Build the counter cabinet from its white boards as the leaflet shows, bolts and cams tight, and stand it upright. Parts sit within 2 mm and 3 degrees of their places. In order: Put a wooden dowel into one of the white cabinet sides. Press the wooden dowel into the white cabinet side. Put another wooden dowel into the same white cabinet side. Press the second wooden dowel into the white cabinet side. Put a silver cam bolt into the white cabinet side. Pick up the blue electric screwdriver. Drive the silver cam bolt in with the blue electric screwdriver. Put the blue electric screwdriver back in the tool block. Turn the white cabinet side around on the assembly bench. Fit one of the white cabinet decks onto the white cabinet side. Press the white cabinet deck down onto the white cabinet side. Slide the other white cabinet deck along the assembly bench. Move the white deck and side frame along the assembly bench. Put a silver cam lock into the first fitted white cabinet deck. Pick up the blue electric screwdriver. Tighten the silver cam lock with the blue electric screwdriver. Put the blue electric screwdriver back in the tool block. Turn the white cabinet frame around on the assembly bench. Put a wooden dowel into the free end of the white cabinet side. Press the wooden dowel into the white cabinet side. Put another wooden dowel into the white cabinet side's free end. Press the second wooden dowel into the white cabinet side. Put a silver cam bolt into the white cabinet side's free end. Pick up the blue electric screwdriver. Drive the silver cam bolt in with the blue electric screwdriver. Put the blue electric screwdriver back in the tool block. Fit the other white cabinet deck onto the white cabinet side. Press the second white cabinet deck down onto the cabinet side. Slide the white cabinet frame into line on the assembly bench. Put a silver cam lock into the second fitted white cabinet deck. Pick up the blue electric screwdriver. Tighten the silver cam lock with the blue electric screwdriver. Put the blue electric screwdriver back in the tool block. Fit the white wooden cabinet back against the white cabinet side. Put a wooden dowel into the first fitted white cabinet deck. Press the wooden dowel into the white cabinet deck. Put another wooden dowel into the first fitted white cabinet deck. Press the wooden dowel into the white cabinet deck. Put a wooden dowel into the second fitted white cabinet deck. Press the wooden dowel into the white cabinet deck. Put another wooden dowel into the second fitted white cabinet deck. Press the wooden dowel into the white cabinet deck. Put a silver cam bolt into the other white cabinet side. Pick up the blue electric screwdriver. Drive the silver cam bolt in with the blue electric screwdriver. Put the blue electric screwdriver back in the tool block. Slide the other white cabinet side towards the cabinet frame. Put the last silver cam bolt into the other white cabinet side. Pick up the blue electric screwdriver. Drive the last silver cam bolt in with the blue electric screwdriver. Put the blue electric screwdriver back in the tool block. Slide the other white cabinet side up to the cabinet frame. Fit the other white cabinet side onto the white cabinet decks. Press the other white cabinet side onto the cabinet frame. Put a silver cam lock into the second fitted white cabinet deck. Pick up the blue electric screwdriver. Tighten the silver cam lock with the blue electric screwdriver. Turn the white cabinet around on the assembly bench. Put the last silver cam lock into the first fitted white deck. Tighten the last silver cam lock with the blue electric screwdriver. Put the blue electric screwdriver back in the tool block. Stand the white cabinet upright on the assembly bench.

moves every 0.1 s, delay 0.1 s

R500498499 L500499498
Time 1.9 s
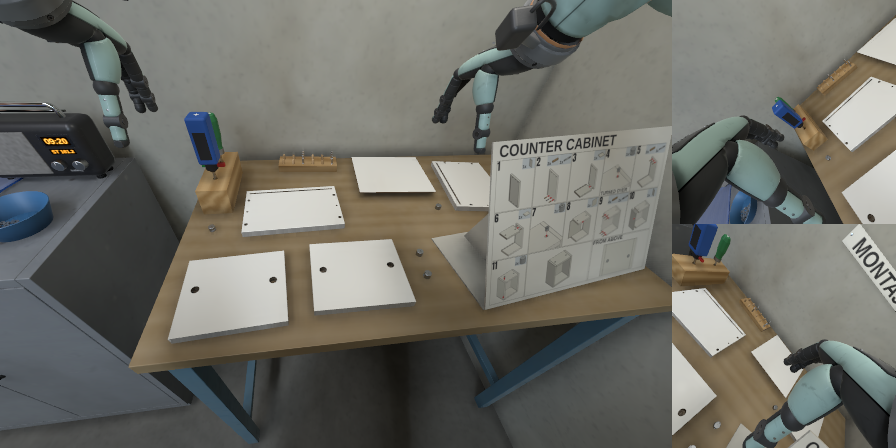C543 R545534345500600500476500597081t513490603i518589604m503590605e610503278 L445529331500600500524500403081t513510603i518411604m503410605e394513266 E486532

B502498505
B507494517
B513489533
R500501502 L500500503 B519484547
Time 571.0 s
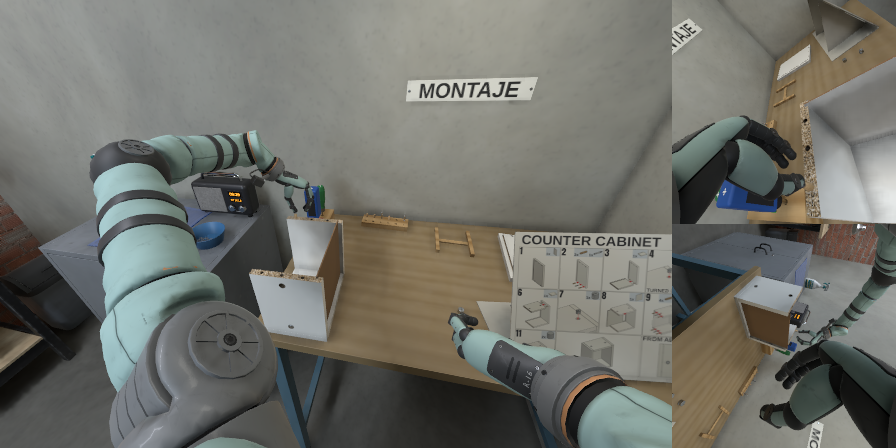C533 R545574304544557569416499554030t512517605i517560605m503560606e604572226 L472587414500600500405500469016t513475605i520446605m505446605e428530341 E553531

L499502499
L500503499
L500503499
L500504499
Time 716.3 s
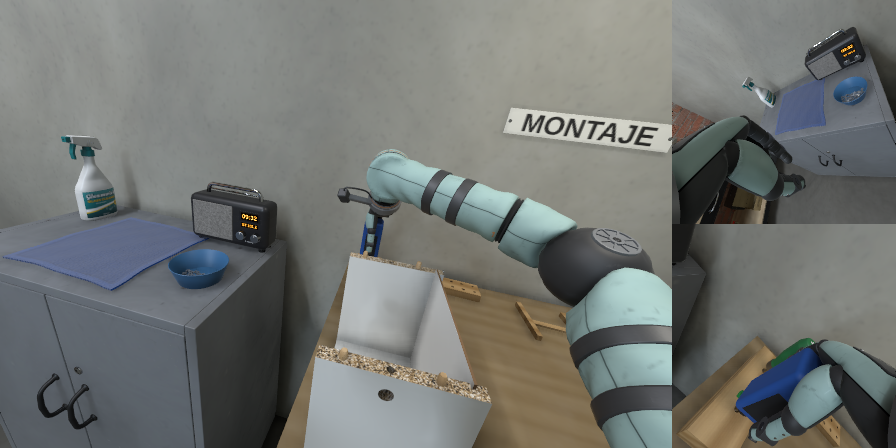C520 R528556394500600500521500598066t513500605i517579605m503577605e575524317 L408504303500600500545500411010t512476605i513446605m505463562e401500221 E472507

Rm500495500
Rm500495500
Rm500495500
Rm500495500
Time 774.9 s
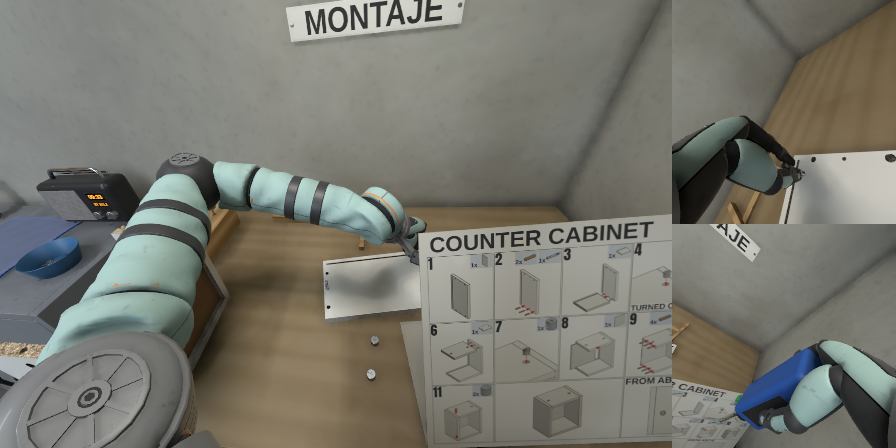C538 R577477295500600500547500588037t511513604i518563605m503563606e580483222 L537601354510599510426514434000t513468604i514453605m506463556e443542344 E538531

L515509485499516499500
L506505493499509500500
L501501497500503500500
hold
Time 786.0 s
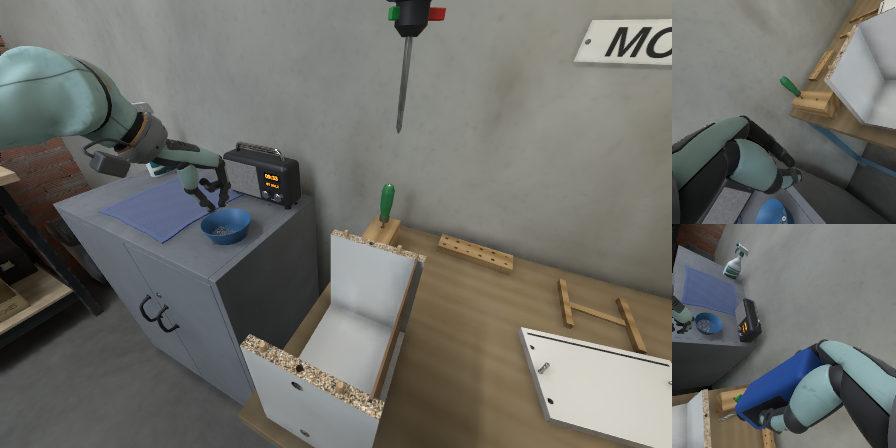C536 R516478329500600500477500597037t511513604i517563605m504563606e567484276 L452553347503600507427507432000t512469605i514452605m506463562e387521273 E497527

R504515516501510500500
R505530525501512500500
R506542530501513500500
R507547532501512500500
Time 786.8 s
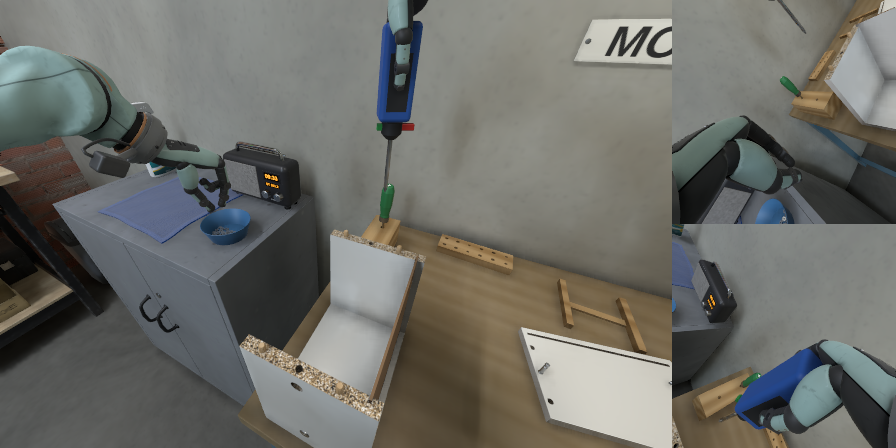C536 R520513354501600502511498599037t510513604i517563605m504563606e574497289 L452553347503600507427507432000t512469605i514452605m506463562e387521273 E497527

R505549529501510500500
R505549529501510500500
R505549528501511500500
R506550527501511500500
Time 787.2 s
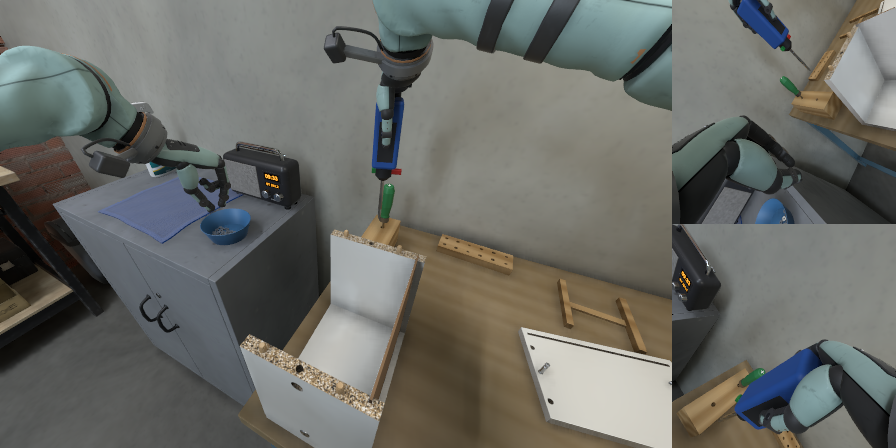C536 R522536368502600503527497596037t510513604i517563605m504563606e573506297 L452553347503600507427507432000t512469605i514452605m506463562e387521273 E497527

R505549525501511500500
R504541518501510500500
R503530511501508500500
R501515504
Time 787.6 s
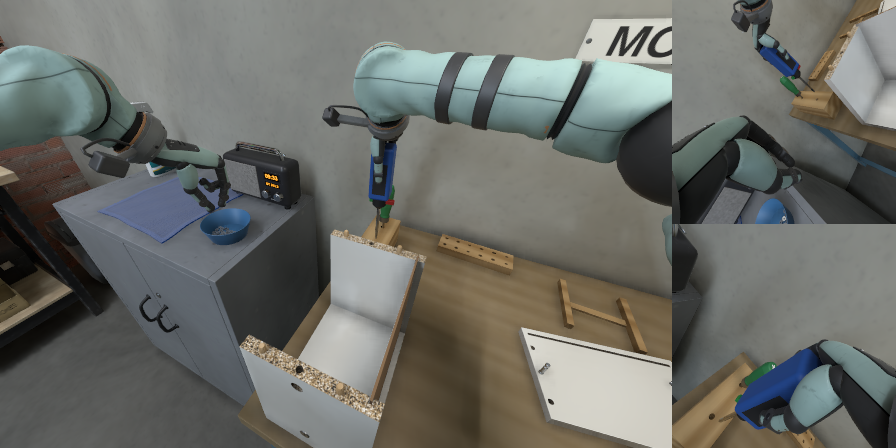C536 R524555377502600503540496591037t510513604i517563605m504563606e569515302 L452553347503600507427507432000t512469605i514452605m506463562e387521273 E497527

R501502500501501500500
hold
hold
hold
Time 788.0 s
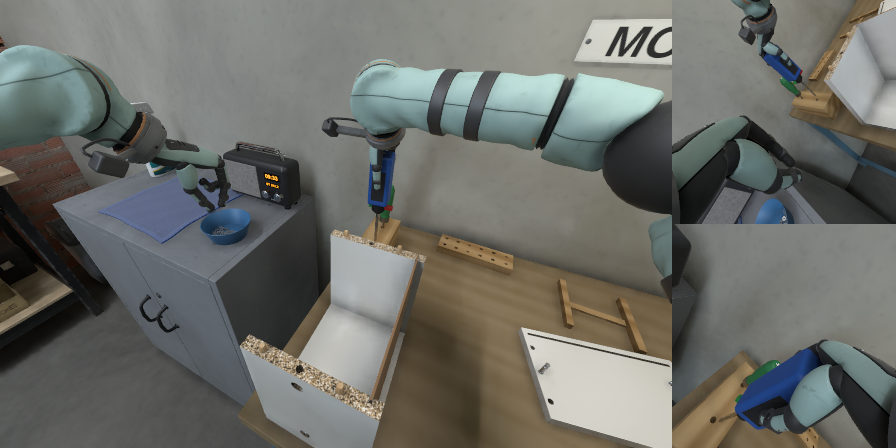C536 R524556377502600504541496591037t510513604i517563605m504563606e569515303 L452553347503600507427507432000t512469605i514452605m506463562e387521273 E497527

hold
R500497498
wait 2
Rt498516497i501494499m500488497
hold
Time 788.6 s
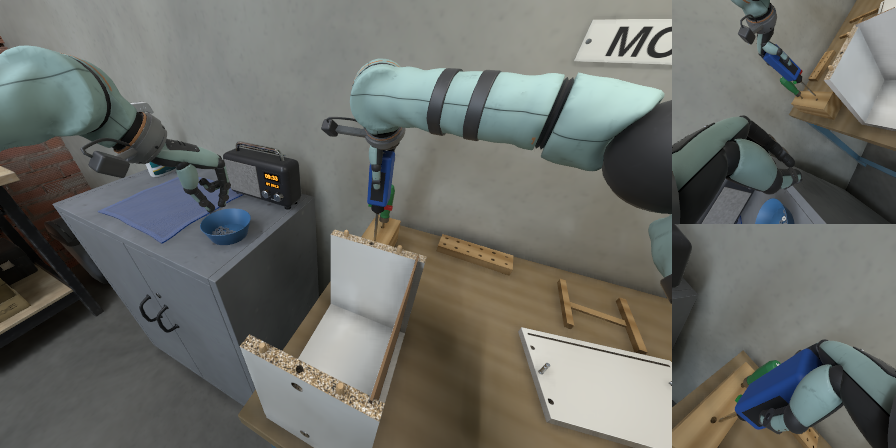C536 R523556377502600504541496591037t510513604i517563605m503563606e569515303 L452553347503600507427507432000t512469605i514452605m506463562e387521273 E497527

hold
R500500499500500502500
R500503500500500503500
R500502500
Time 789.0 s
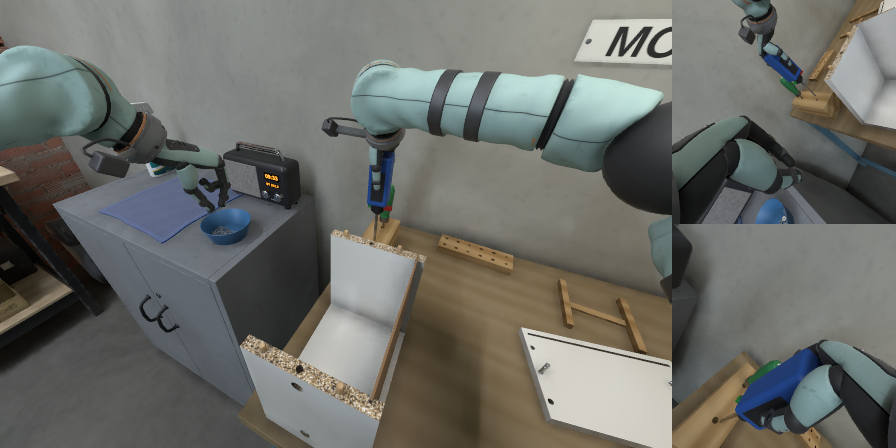C536 R523557378500600503541497591037t509514604i518563605m503563606e569516303 L452553347503600507427507432000t512469605i514452605m506463562e387521273 E497527

hold
hold
Rt501516497
hold
hold
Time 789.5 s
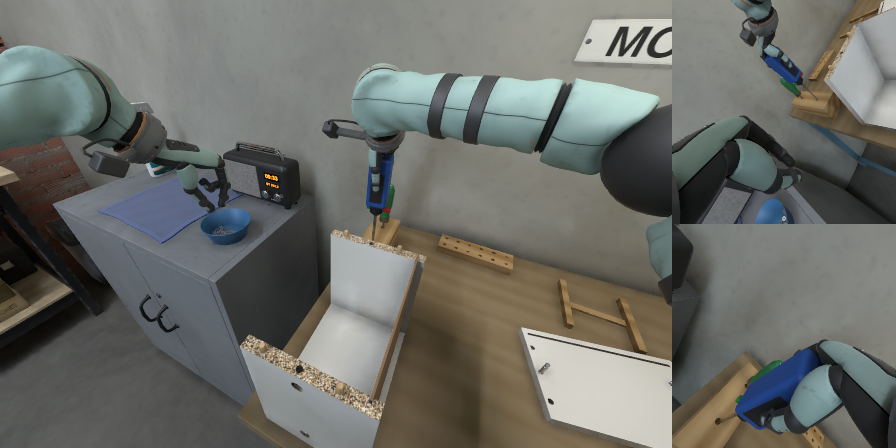C536 R523558378500600503541497591037t510514604i518563605m503563606e569516303 L452553347503600507427507432000t512469605i514452605m506463562e387521273 E497527

R500497499
hold
R500498499
R500500499
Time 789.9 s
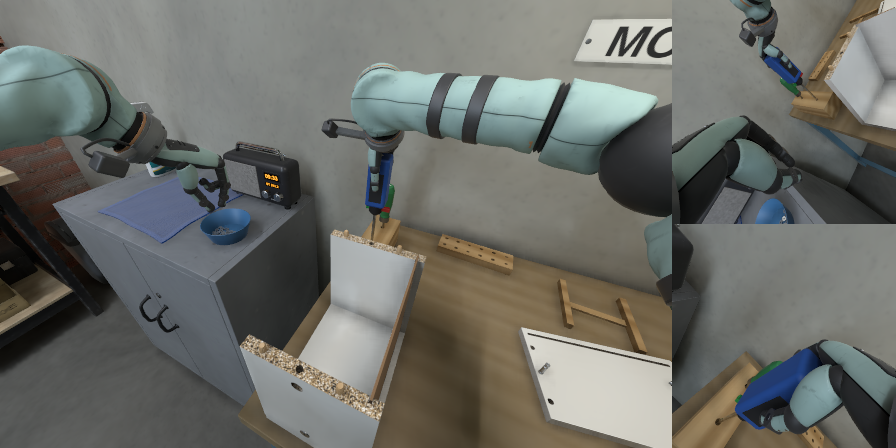C536 R523558378500600503541497591037t510514604i518563605m503563606e569516303 L452553347503600507427507432000t512469605i514452605m506463562e387521273 E497527

R501502498
R501502498
R501501498
R501501498
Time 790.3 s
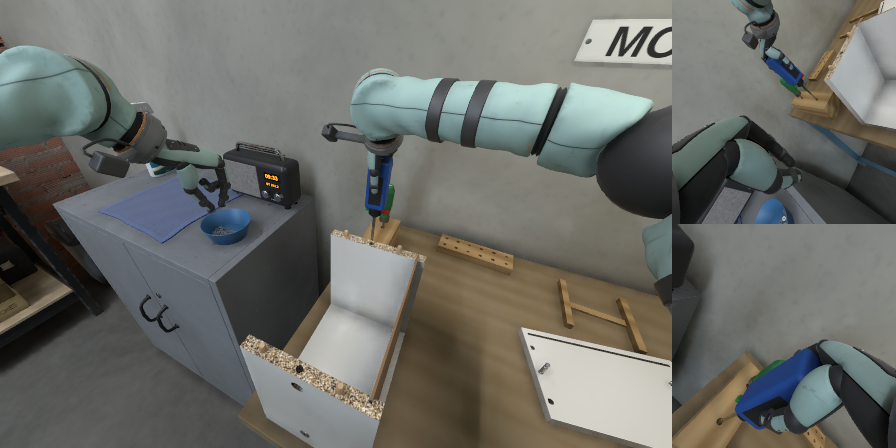C536 R523560378500600504541497591037t510514604i518563605m503563606e569517304 L452553347503600507427507432000t512469605i514452605m506463562e387521273 E497527

hold
hold
hold
R501507499
R501516499
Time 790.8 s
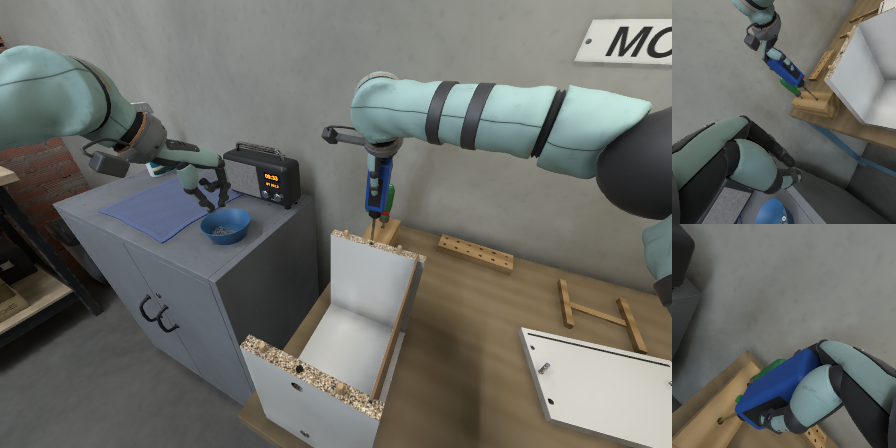C536 R523560378500600504541497591037t510514604i518563605m503563606e569518304 L452553347503600507427507432000t512469605i514452605m506463562e387521273 E497527

R501520498
R501519498
R501519498
R500517498
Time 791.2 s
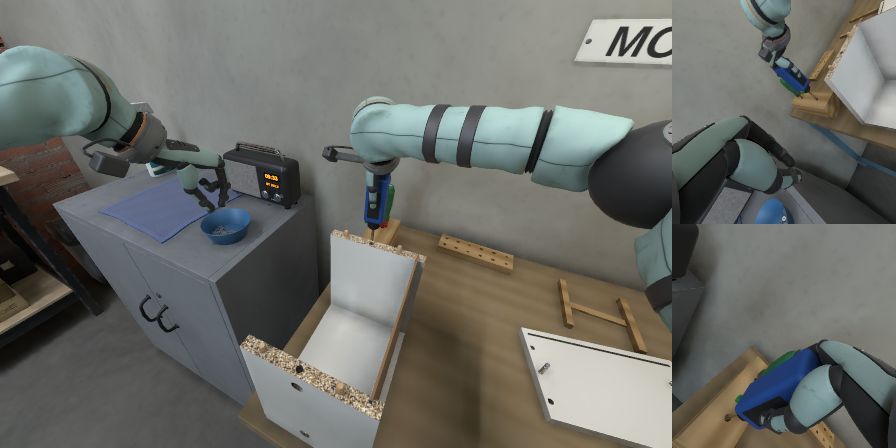C536 R523570378500600503541497591037t510513604i518563605m503563606e570522305 L452553347503600507427507432000t512469605i514452605m506463562e387521273 E497527

R500510498
hold
hold
hold
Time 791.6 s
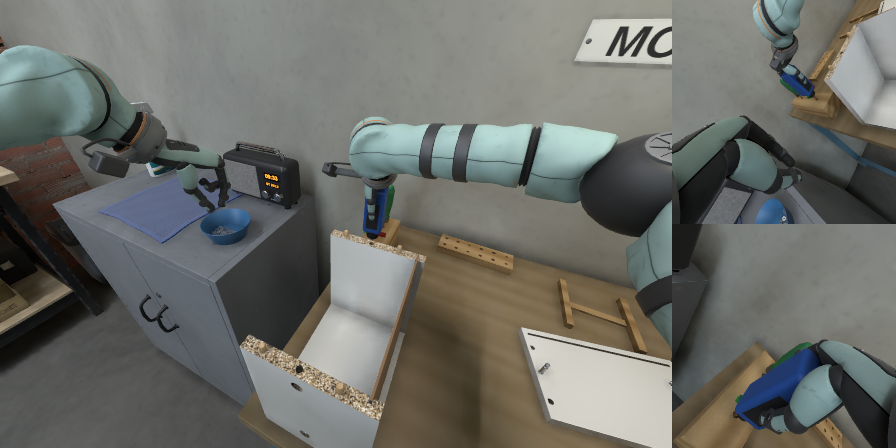C536 R523575378500600503541497591037t510514604i518563605m503563606e571523306 L452553347503600507427507432000t512469605i514452605m506463562e387521273 E497527

hold
R501498499t501512498i500496499m501490497
Rt500504500i500499500m500497500
Rt500499500i500501500m500501500
R501497498t500499500i500501500
Rt500498500i500502500m500502500
